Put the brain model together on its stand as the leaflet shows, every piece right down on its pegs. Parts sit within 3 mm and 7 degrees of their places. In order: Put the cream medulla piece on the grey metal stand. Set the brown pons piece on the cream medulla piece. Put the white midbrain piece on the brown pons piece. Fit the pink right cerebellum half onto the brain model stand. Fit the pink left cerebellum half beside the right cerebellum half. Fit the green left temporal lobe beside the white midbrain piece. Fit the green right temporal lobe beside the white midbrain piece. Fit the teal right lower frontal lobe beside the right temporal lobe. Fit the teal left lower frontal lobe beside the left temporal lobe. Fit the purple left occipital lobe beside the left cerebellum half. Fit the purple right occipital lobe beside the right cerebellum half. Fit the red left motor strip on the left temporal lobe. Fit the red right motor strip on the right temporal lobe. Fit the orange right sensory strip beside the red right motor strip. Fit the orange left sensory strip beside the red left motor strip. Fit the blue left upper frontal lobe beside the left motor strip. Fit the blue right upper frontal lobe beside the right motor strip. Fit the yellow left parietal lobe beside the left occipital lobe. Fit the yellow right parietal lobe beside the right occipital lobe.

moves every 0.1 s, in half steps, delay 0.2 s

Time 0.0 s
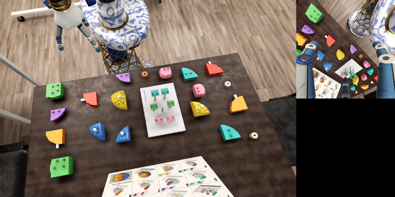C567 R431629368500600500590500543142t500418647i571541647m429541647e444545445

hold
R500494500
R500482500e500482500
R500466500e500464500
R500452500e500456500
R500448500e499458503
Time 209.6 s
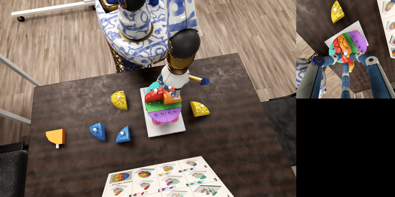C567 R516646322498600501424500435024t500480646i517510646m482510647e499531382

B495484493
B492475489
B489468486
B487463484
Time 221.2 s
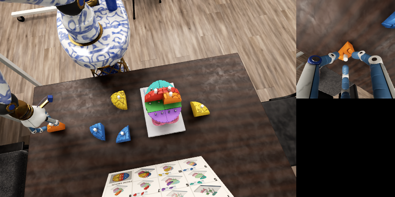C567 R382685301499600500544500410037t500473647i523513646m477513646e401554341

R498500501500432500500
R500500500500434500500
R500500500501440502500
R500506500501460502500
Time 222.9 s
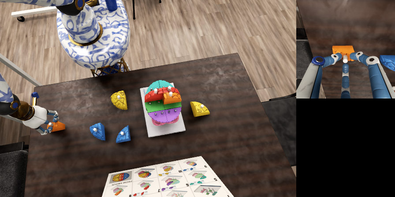C567 R382687301499600500594501467024t500481647i518510646m482510646e394555343

Rt500505500i496498500m504498500
Rt500505500i496498500m504498500
Rt500505500i496498500m504498500
Rt500500499i496498500m502499500
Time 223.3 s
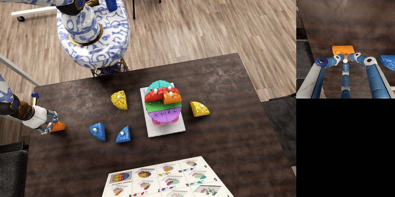C567 R382687301499600500594501467014t500487647i514508646m486508647e394555343

Rt500499499i496497500m500500499
Ri498499500
Rt500508497i493496496m509494496
Rt500513495i488493492m515491492
R500498500
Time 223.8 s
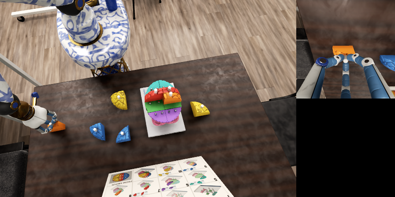C567 R382687301499600500594501467011t500487646i510506647m487508647e394555343

R502486499t500512494i487493491m515491491
R506472501i487493492
R525462505
R550458507t500512494i487493492m516490490
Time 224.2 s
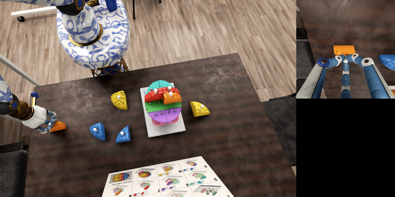C567 R382685301499600500594501467007t500490646i509505646m488508646e394554344

R580452509t500513493i485492490m518489489
R601448512t500515492i483491489m520488487
R611446516t500516491i482490488m521487486
R614446516
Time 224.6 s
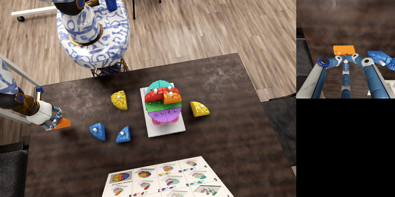C567 R395675303499600500594501467007t500490646i509505646m488508646e401547348

R615444515
R616444517
R615444518
R615444515
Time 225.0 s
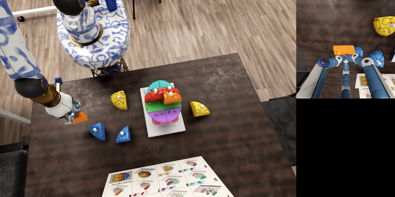C567 R419664306499600500594501467007t500491646i509505646m488508646e415539357

R615444515
R615446515
R616446517501500497500
R615444515i482491489
